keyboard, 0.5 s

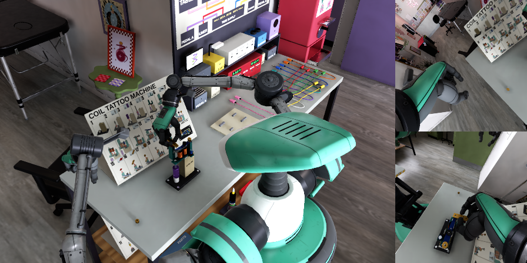R -89 860 944, 29 93 -22, -69 5 -72, 1, tips 17 34 107, 19 57 107, 7 45 65, -10 42 58, -22 41 52. L -308 751 696, 0 100 -1, 61 -1 -79, 17, tips 15 -25 124, 15 -69 126, 7 -44 74, -10 -40 66, -21 -39 59. Base. Camera 1950, 0 65 76, 100 0 0

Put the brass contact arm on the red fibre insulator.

R> f3 x1
